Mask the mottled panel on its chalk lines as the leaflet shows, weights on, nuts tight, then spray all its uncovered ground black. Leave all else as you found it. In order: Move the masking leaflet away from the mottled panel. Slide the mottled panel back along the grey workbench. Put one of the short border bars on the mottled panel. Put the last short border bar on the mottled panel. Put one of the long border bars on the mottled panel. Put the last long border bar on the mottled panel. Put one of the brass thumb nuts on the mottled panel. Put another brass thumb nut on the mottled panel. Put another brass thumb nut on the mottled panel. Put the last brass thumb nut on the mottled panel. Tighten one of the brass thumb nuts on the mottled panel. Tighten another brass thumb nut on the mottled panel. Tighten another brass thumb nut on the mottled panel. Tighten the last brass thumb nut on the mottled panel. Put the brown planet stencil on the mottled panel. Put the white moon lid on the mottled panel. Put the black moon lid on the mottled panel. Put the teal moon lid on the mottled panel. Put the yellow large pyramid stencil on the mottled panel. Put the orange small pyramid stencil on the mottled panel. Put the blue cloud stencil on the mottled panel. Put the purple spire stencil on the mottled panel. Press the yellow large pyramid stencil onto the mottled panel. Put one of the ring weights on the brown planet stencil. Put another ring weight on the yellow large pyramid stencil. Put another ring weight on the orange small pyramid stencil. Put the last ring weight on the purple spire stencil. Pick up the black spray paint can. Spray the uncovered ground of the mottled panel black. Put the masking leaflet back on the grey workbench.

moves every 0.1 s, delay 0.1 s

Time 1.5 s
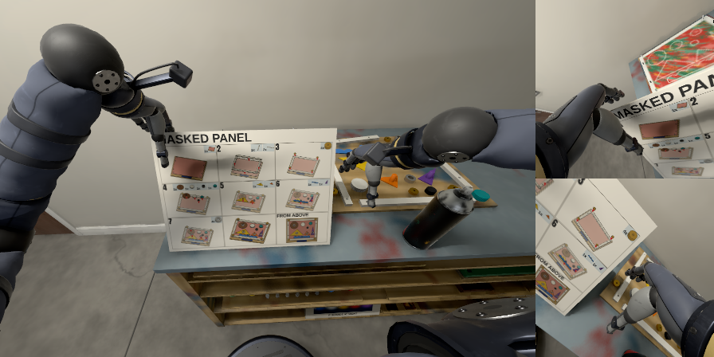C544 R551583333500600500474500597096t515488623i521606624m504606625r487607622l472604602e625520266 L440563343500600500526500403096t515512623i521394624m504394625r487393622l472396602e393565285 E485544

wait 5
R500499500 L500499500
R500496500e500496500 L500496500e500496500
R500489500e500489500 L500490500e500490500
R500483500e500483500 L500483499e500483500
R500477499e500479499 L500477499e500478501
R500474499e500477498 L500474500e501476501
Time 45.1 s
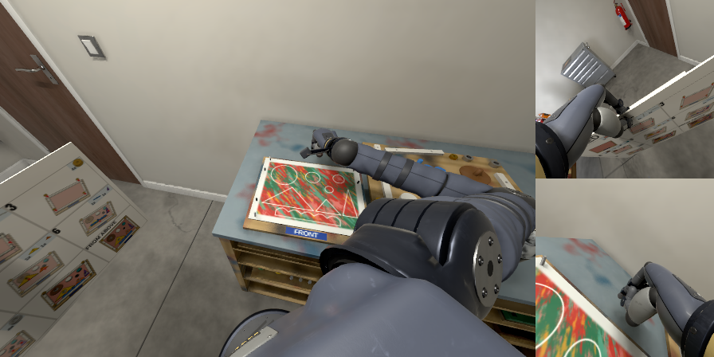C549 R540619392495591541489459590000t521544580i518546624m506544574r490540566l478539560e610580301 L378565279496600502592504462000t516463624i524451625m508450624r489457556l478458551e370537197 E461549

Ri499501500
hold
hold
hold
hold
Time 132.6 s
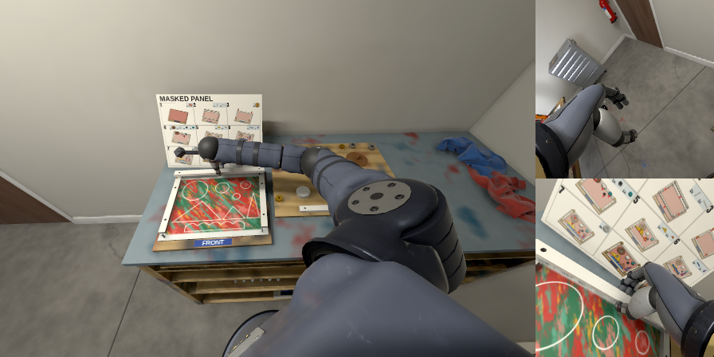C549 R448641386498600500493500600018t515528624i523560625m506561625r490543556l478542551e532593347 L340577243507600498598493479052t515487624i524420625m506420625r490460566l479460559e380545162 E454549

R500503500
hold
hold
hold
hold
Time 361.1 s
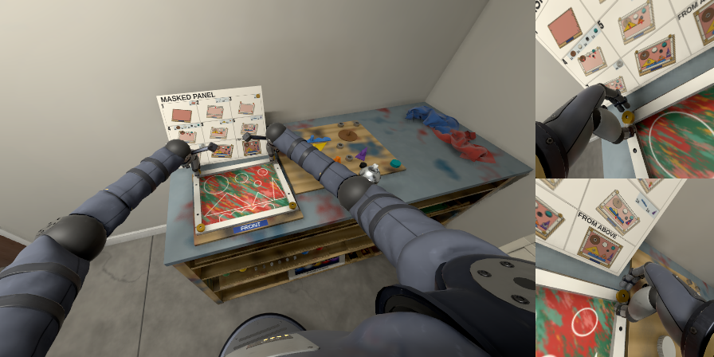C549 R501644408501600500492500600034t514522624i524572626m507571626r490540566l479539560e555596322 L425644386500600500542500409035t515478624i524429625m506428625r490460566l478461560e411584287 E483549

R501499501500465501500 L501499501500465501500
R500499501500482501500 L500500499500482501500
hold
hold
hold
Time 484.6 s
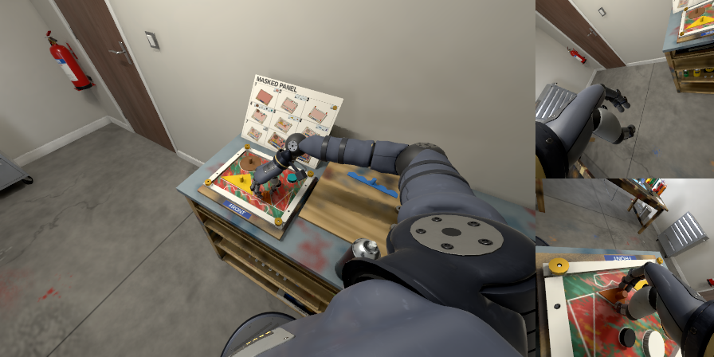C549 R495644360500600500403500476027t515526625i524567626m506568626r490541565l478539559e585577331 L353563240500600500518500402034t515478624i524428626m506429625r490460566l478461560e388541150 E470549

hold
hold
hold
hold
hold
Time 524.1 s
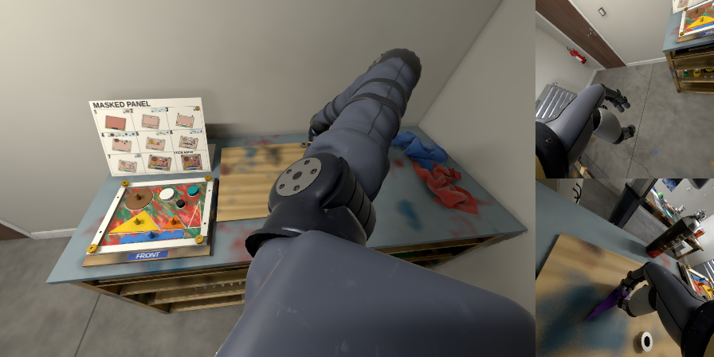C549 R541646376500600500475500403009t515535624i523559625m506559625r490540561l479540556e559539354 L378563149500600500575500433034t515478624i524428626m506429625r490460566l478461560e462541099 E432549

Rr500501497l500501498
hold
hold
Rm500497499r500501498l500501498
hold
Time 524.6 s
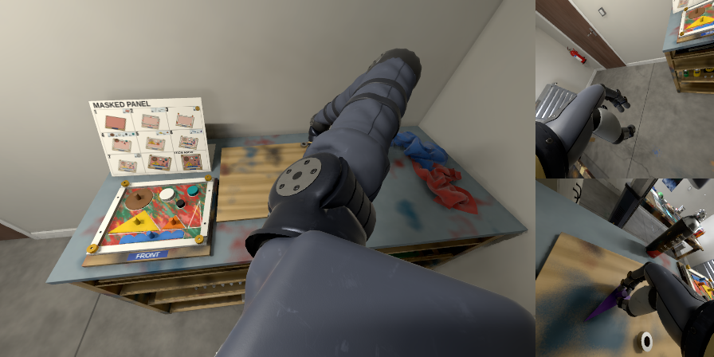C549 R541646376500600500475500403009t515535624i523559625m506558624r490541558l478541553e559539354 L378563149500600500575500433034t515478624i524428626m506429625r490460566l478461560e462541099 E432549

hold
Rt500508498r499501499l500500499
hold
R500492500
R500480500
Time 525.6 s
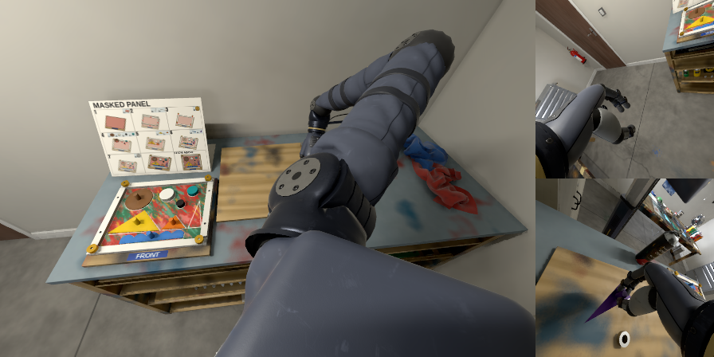C549 R537628375500600501479500402009t515535624i523559625m506559625r490542556l478542551e565530347 L378563149500600500575500433034t515478624i524428626m506429625r490460566l478461560e461541100 E432549

R444494480499487500500
R443499479500487500500
R443501478500487500500
R444500478499487501500
R443500478499487501500
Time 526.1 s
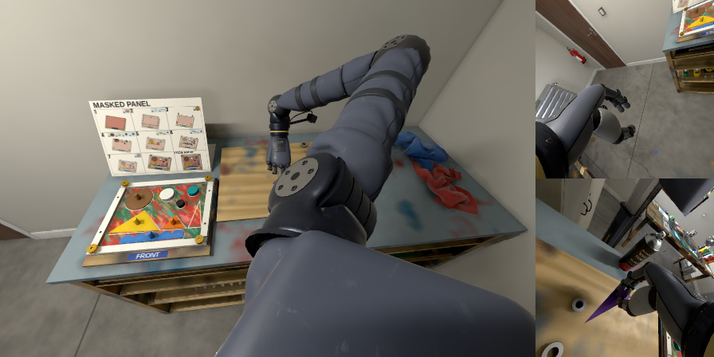C549 R507624363500600500503500400009t515535624i523559625m506559625r490542556l478542551e558535353 L378563149500600500575500433034t515478624i524428626m506429625r490460566l478461560e462541099 E432549

R443500478500487500500
R443500478500487500500
R443500478500487501500
R444500478500487501500
R444500478500487501500
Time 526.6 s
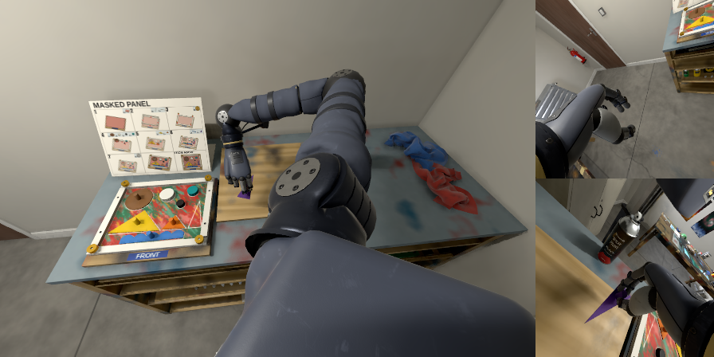C549 R476624350500600500528500404009t515535624i523559625m506559625r490542556l478542551e539554364 L378563149500600500575500433034t515478624i524428626m506429625r490460566l478461560e462541099 E432549

R443500478500487500500e440530505
R443502478500487500500e436525500
R444504479500487501500e435525493
R452515481500489500500e444524488
R464528485501492500500e456519487
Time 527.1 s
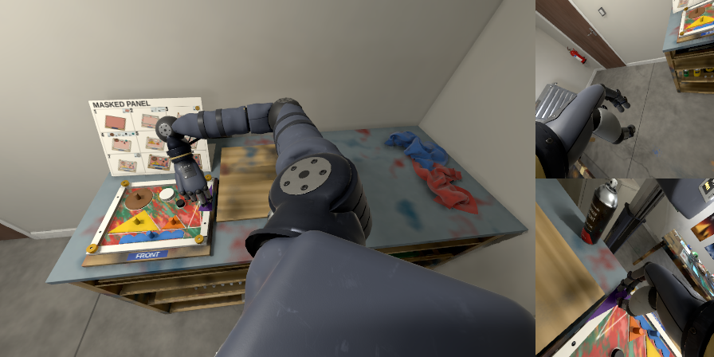C549 R445625338500600499551499414009t515535624i523559625m506559625r490542556l478542551e506571365 L378563149500600500575500433034t515478624i524428626m506429625r490460566l478461560e462541099 E432549

R479531492501495501500
R493526498
R500517500
hold
hold
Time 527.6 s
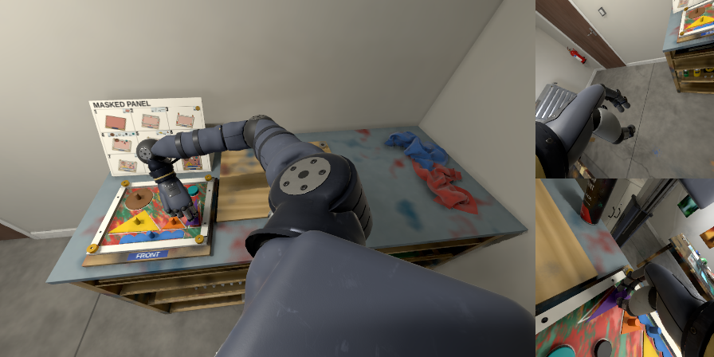C549 R434638334500600500558500418009t515535624i523559625m506559625r490542556l478542551e493578360 L378563149500600500575500433034t515478624i524428626m506429625r490460566l478461560e462541099 E432549

hold
hold
hold
hold
R501506502500501499500
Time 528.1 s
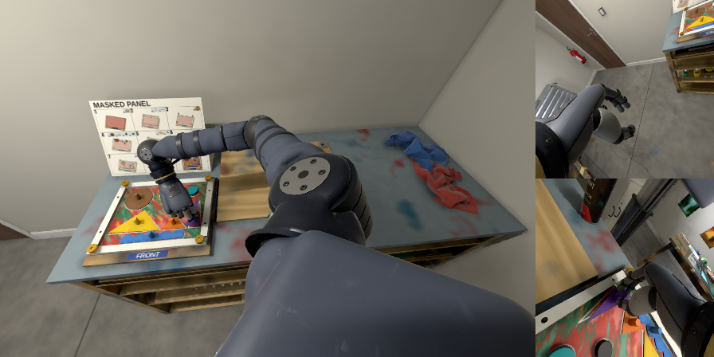C549 R434639334499600500558500418009t515535624i523559625m506559625r490542556l478542551e493578360 L378563149500600500575500433034t515478624i524428626m506429625r490460566l478461560e462541100 E432549

R501512503500503499500
R500513502
R500510501
R500506500
R500502500
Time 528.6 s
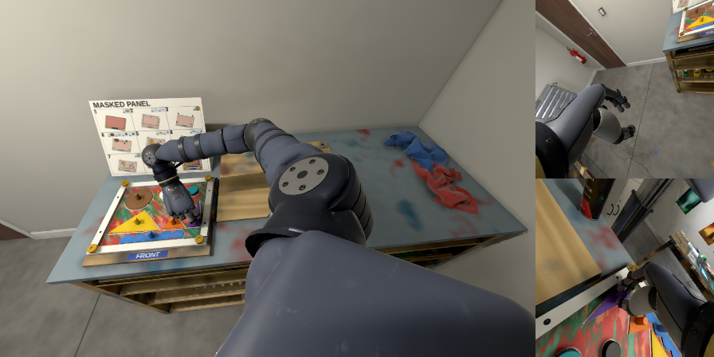C549 R434644335500600500555500417009t515535624i523559625m506559625r490542556l478542551e493580360 L378563149500600500575500433034t515478624i524428626m506429625r490460566l478461560e462541099 E432549

hold
hold
hold
hold
hold
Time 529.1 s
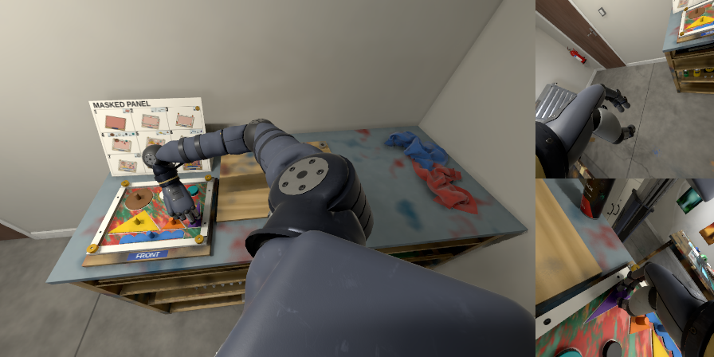C549 R434644335500600500556500417009t515535624i523559625m506559625r490542556l478542551e493580360 L378563149500600500575500433034t515478624i524428626m506429625r490460566l478461560e461541100 E432549

Rt501507498m500497499
Rt501503499i500498499m500499499
Rt500499500i500501500m500501500
Rt500498500i500502500m500502500
Rt500497500i500503500m500503500
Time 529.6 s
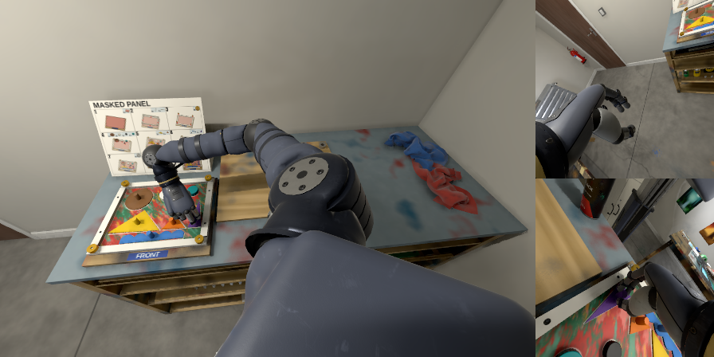C549 R434644335500600500556500417010t515534624i524560625m506559625r490542556l478542551e493580360 L378563149500600500575500433034t515478624i524428626m506429625r490460566l478461560e461541100 E432549

Rt500496500i500504500m500504500
Rt500493500i500507500m500506500r500500503l501498502
Ri500505500m500505500r500499504l500499503
Rr500498507l501498506
Rm500502500l500500504
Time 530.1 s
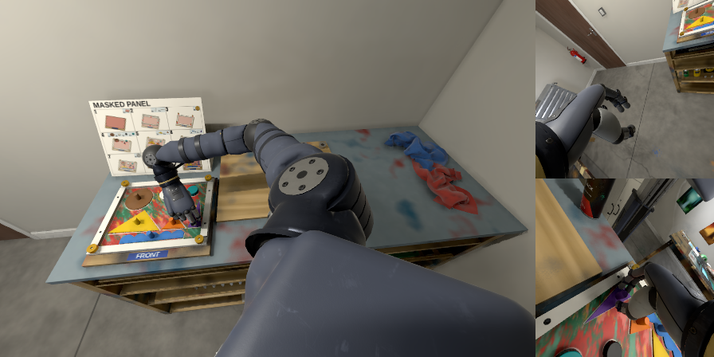C549 R434644335500600500556500417024t514527624i524567625m506566625r490542558l478540553e493580359 L378563149500600500575500433034t515478624i524428626m506429625r490460566l478461560e462541099 E432549

Rr500500503
Rr500500502l500500502
Rr500500502
hold
Rr500500502l501500501
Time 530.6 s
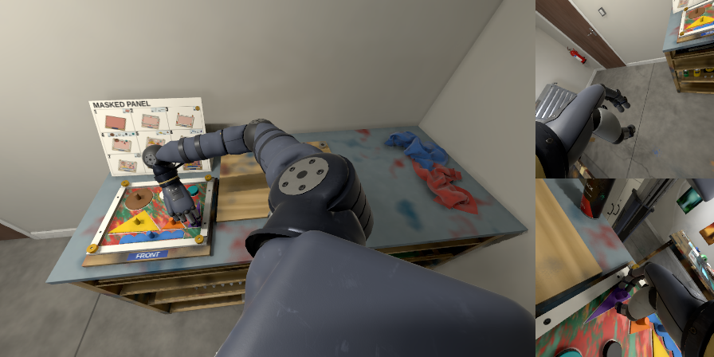C549 R434644335500600500556500417026t514526624i524567625m506568625r490541564l478540558e493580359 L378563149500600500575500433034t515478624i524428626m506429625r490460566l478461560e462541099 E432549

hold
hold
Rl500499501
hold
hold
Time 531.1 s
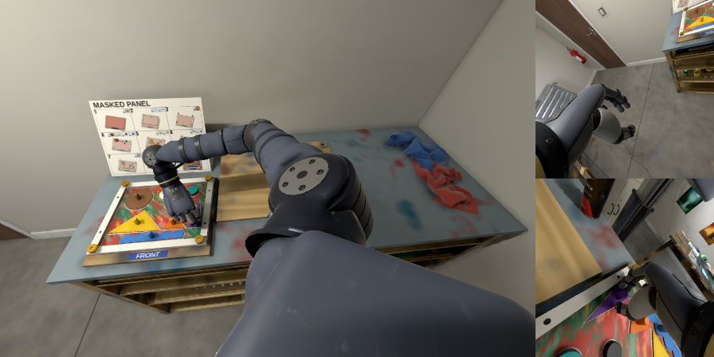C549 R434644335500600500556500417026t514526624i524567625m506568625r490541566l479539559e493580359 L378563149500600500575500433034t515478624i524428626m506429625r490460566l478461560e462541099 E432549

hold
hold
hold
hold
hold
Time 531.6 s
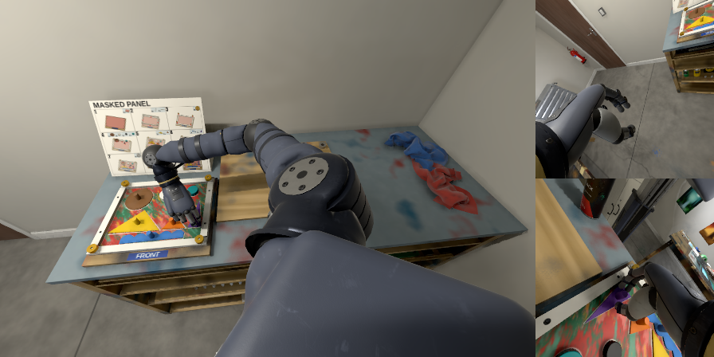C549 R434644335500600500556500417026t514526624i524567625m506568625r490541566l478539560e493580359 L378563149500600500575500433034t515478624i524428626m506429625r490460566l478461560e462541099 E432549

hold
hold
hold
hold
hold
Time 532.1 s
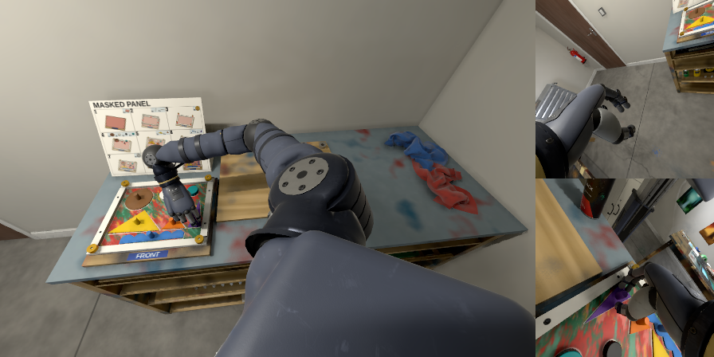C549 R434644335500600500556500417026t514526624i524567625m506568625r490541566l478539560e493580359 L378563149500600500575500433034t515478624i524428626m506429625r490460566l478461560e462541099 E432549

hold
hold
hold
hold
hold
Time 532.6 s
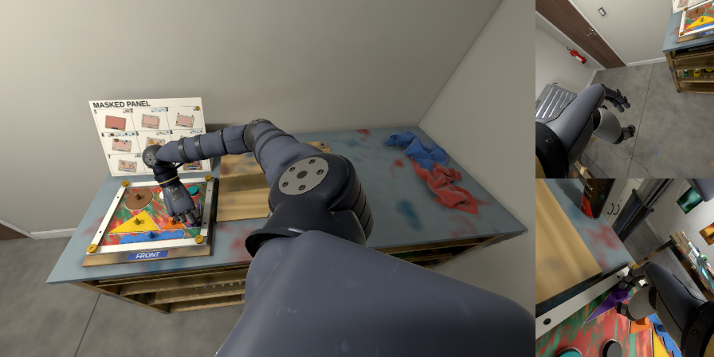C549 R434644335500600500556500417026t514526624i524567625m506568625r490541566l478539560e493580359 L378563149500600500575500433034t515478624i524428626m506429625r490460566l478461560e462541099 E432549

hold
hold
hold
hold
hold
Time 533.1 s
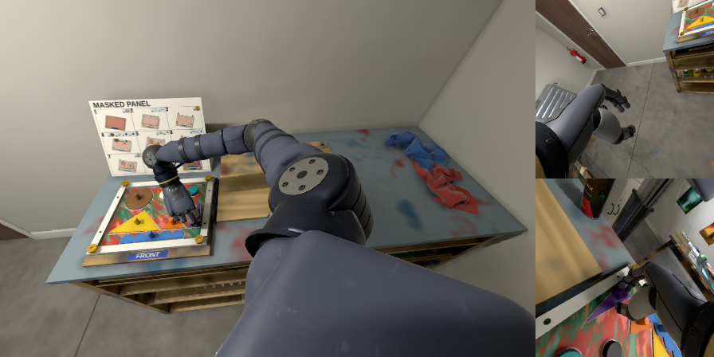C549 R434644335500600500556500417026t514526624i524567625m506568625r490541566l478539560e493580359 L378563149500600500575500433034t515478624i524428626m506429625r490460566l478461560e462541099 E432549

hold
hold
hold
hold
hold
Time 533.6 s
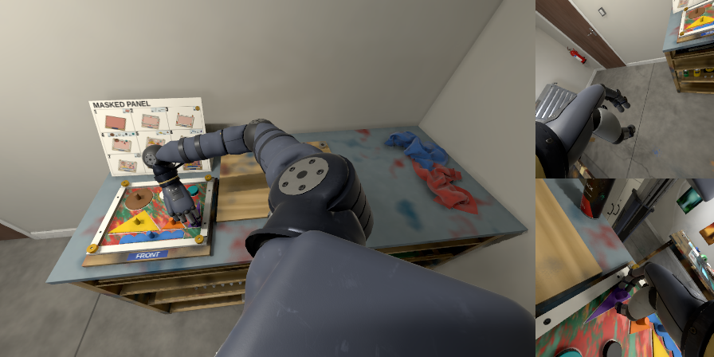C549 R434644335500600500556500417026t514526624i524567625m506568625r490541566l478539560e493580359 L378563149500600500575500433034t515478624i524428626m506429625r490460566l478461560e462541099 E432549

hold
hold
hold
hold
hold
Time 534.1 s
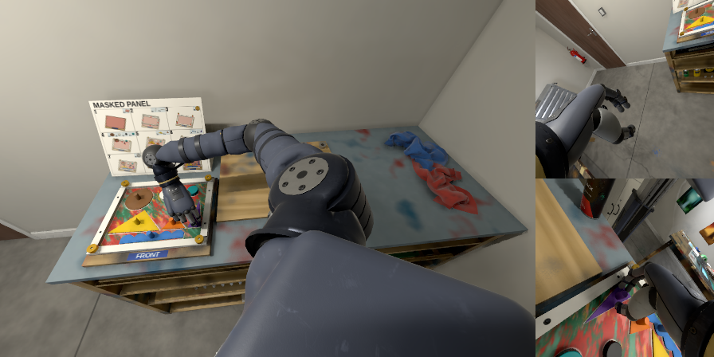C549 R434644335500600500556500417026t514526624i524567625m506568625r490541566l478539560e493580359 L378563149500600500575500433034t515478624i524428626m506429625r490460566l478461560e462541099 E432549

hold
hold
hold
hold
hold
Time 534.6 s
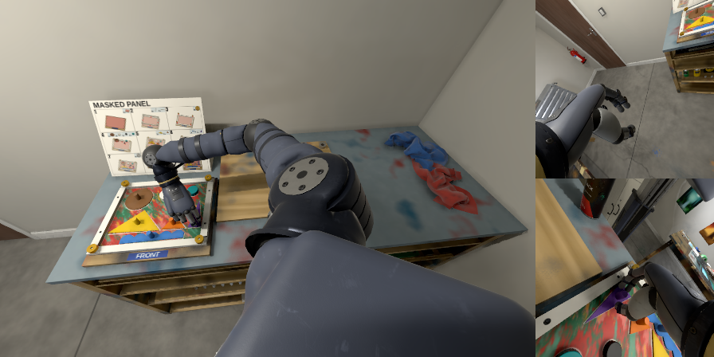C549 R434644335500600500556500417026t514526624i524567625m506568625r490541566l478539560e493580359 L378563149500600500575500433034t515478624i524428626m506429625r490460566l478461560e462541099 E432549

hold
hold
hold
hold
hold
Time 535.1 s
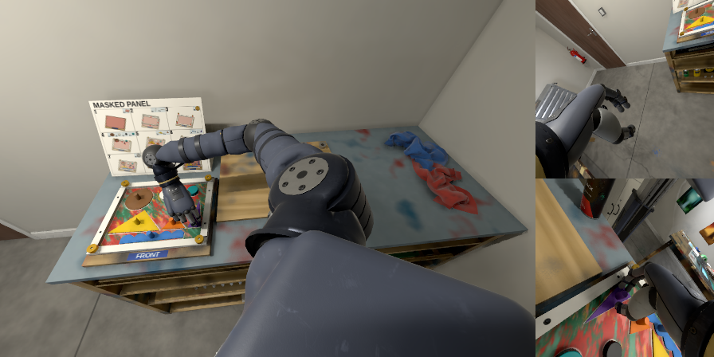C549 R434644335500600500556500417026t514526624i524567625m506568625r490541566l478539560e493580359 L378563149500600500575500433034t515478624i524428626m506429625r490460566l478461560e462541099 E432549

hold
hold
hold
hold
hold
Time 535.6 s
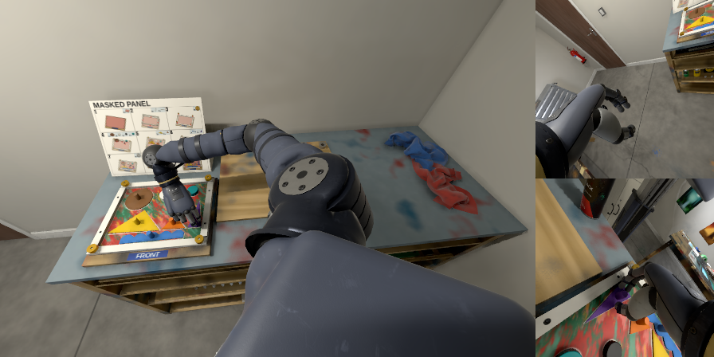C549 R434644335500600500556500417026t514526624i524567625m506568625r490541566l478539560e493580359 L378563149500600500575500433034t515478624i524428626m506429625r490460566l478461560e462541099 E432549

hold
hold
hold
hold
E510500
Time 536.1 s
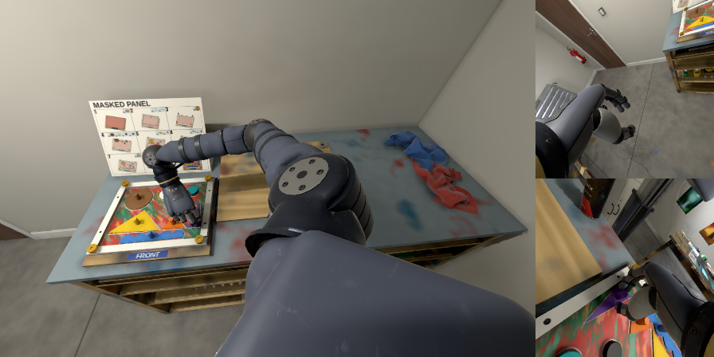C549 R434644335500600500556500417026t514526624i524567625m506568625r490541566l478539560e493580359 L378563149500600500575500433034t515478624i524428626m506429625r490460566l478461560e462541099 E432549

E535500
E568500
E598500
E612500
E608500
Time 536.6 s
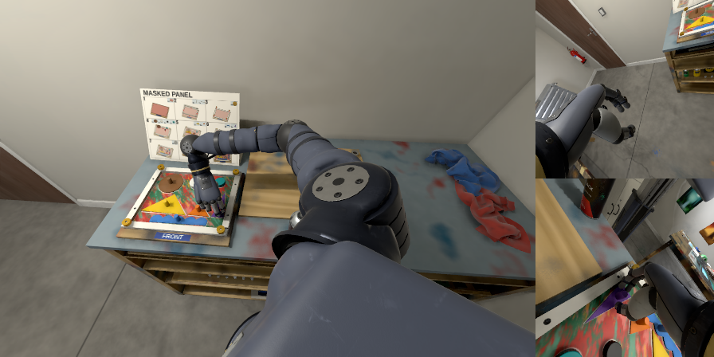C549 R460644347500600500535500406026t514526624i524567625m506568625r490541566l478539560e523580357 L362563180500600500557500418034t515478624i524428626m506429625r490460566l478461560e432541112 E446549

E584500
E550500
hold
hold
hold
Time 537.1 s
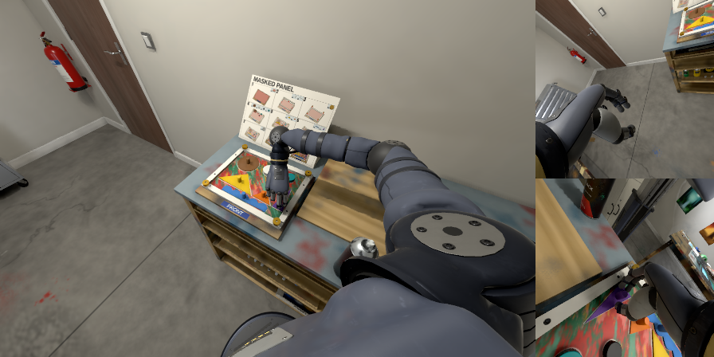C549 R511644353500600500494500400026t514526624i524567625m506568625r490541566l478539560e572580336 L353563239500600500519500402034t515478624i524428626m506429625r490460566l478461560e389541149 E469549

hold
hold
hold
hold
R500487500
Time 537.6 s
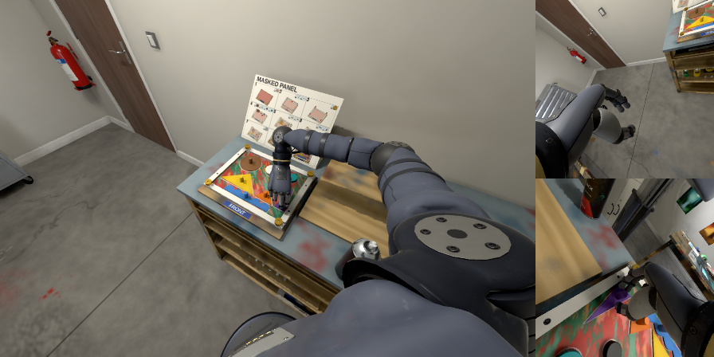C549 R512644352500600500493500400026t514526624i524567625m506568625r490541566l478539560e573580336 L353563240500600500518500402034t515478624i524428626m506429625r490460566l478461560e388541150 E470549

R499472501500501500500t501499500i500501500m500501500
R492463505500505500500
R482462511500510500500
R467475521500518500500
R455491529500525500500e468498511
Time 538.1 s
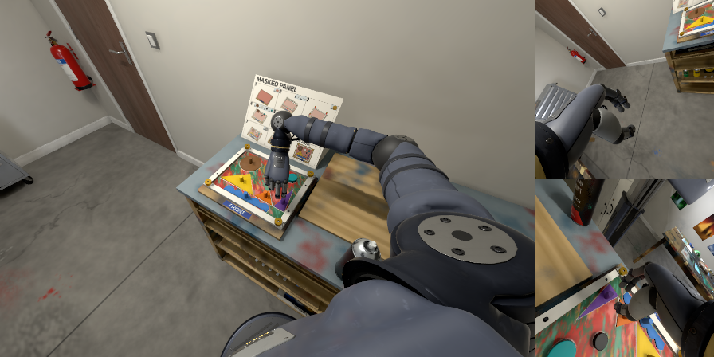C549 R508630355500600500485500401028t515525624i524568625m506569625r490541566l478539560e572576338 L353563240500600500518500402034t515478624i524428626m506429625r490460566l478461560e388541150 E470549

R448499532500528500500e461500511
R447500533500529500500e459500509
R449501532500528501500
R453503530501526501500
R466510522501519500500
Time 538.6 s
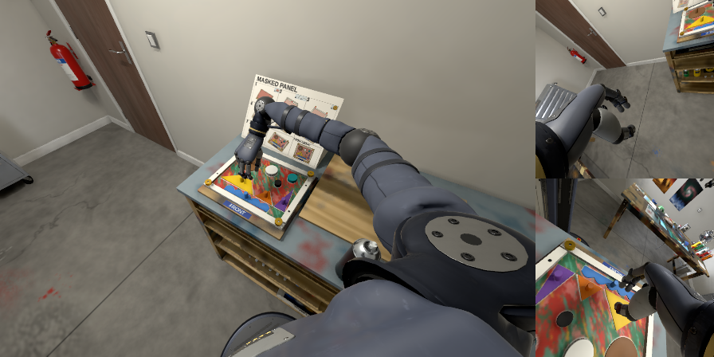C549 R481627371500600499439499421028t515525624i524568625m506569625r490541566l478539560e551576342 L353563240500600500518500402034t515478624i524428626m506429625r490460566l478461560e388541150 E470549

R480514513501511500500
R492511506502505500500
R498504502
hold
hold
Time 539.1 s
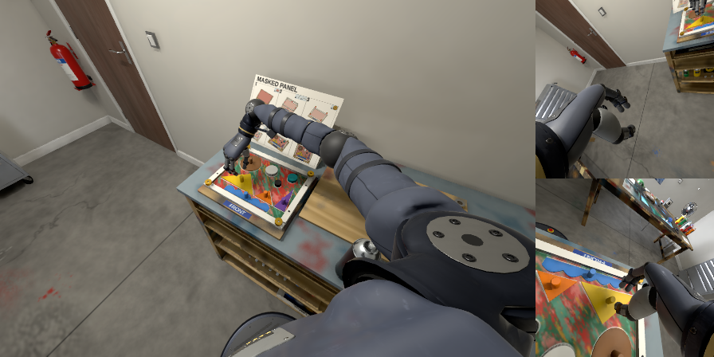C549 R471632378500600500424500434028t515525624i524568625m506569625r490541566l478539560e541577342 L353563240500600500518500402034t515478624i524428626m506429625r490460566l478461560e388541150 E470549

hold
hold
hold
hold
hold
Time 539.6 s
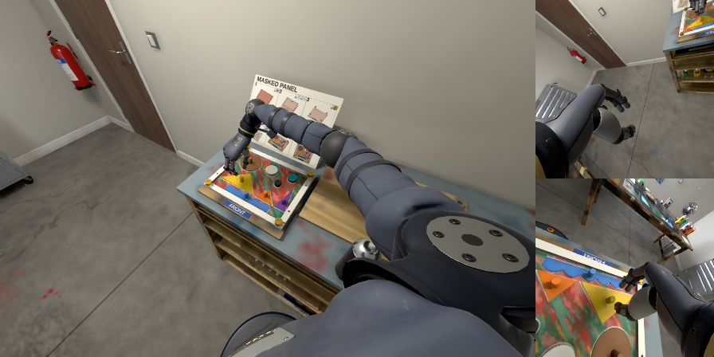C549 R471632378500600500425500434028t515525624i524568625m506569625r490541566l478539560e542577342 L353563240500600500518500402034t515478624i524428626m506429625r490460566l478461560e388541150 E470549

hold
hold
R500509499
R500518499
R500522500500500501500
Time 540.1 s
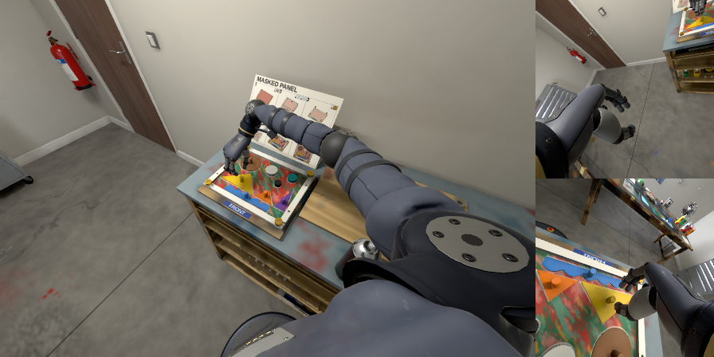C549 R471633378500600500425500434028t515525624i524568625m506569625r490541566l478539560e541578342 L353563240500600500518500402034t515478624i524428626m506429625r490460566l478461560e388541150 E470549

R500521501
R500517500
R500512499
R500506500
R500502500
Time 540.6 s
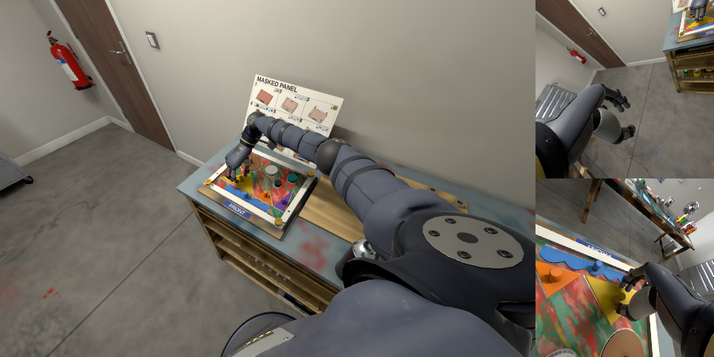C549 R471643378499600500425500434028t515525624i524568625m506569625r490541566l478539560e539582340 L353563240500600500518500402034t515478624i524428626m506429625r490460566l478461560e388541150 E470549

hold
hold
hold
hold
hold
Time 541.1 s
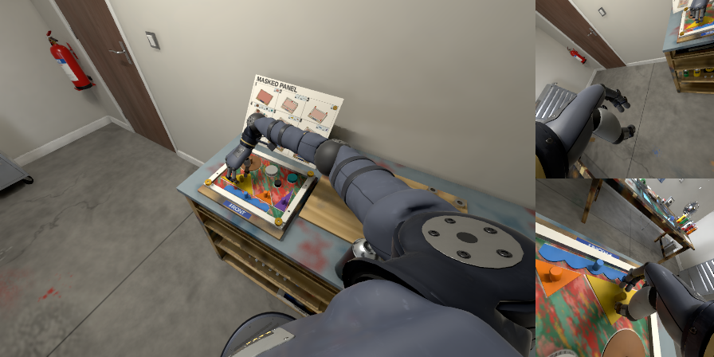C549 R470644378499600500425500434028t515525624i524568625m506569625r490541566l478539560e539582340 L353563240500600500518500402034t515478624i524428626m506429625r490460566l478461560e388541150 E470549

hold
hold
hold
hold
hold
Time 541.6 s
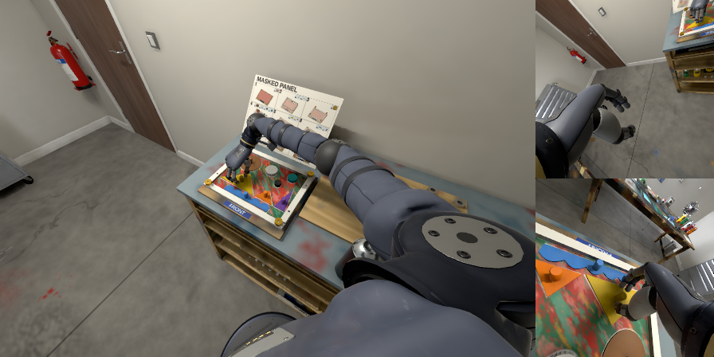C549 R470644378499600500425500434028t515525624i524568625m506569625r490541566l478539560e539582340 L353563240500600500518500402034t515478624i524428626m506429625r490460566l478461560e388541150 E470549

Rt500504500i500497500m500497500
Rt500505500i500496500m500496500
Ri500496500
Rt500504500i500496500m500496500
Rt500504500i500496500m500496500
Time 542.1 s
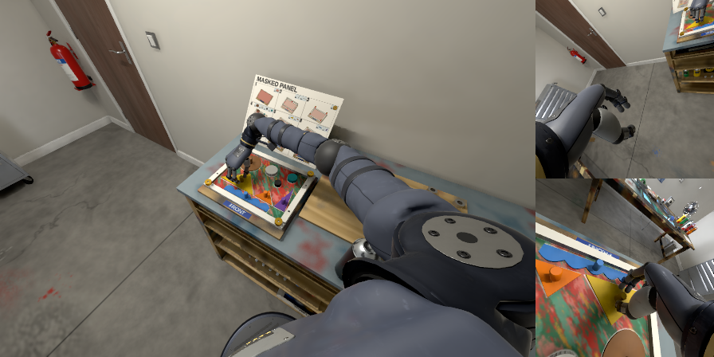C549 R470644378499600500425500434021t515529624i524565625m506565625r490541566l478539560e539582340 L353563240500600500518500402034t515478624i524428626m506429625r490460566l478461560e388541150 E470549

Rt500504500i500496500m500496500
Rt500504500i500496500m500496500
Rt500504500i500496500m500496500
Rt499500500i500495500m500496500
Ri500501500m500496500
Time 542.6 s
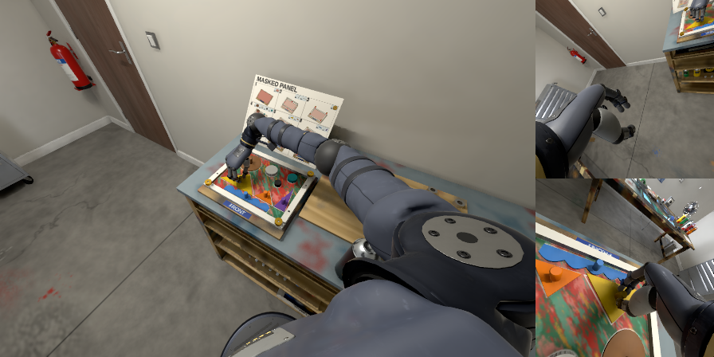C549 R470644378499600500425500434011t515534625i524560625m506559625r490541566l478539560e539582340 L353563240500600500518500402034t515478624i524428626m506429625r490460566l478461560e388541150 E470549

Rt500505498i499498499m500500499r500500499
Rt501511497i499497499m500499499r500500497l501501498
Rt501510498
Rt501507498r500500497l501501497
Ri499496498r500500497
